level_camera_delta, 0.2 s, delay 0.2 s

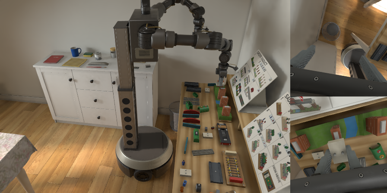R 531 771 1349, 0 100 0, -19 0 -98, 35. L 451 656 1870, 0 100 0, -6 0 -100, 110. Base. Camera 1716, -2 54 84, 100 3 0

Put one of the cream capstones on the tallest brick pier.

R515510497500499500465 L500500500 B500500500
